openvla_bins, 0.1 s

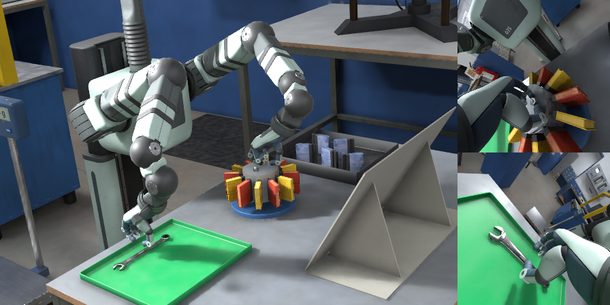R -206 214 1561, 11 92 37, -76 -16 63, 15, tips 14 20 91, 14 59 91, 6 37 62, -8 34 55. L 98 36 1736, 10 92 38, 95 2 -30, 9, tips 14 -26 90, 15 -56 90, 6 -37 53, -9 -36 46. Base. Camera 784, -9 -92 -37

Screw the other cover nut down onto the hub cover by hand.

128 128 128 128 128 128 47 128 128 128 128 128 128 128 128 128 128 128 128 128 128 128 124 88 111 38 128 128 128 128 127 128 128 128 128 128 128 128 128 128 128
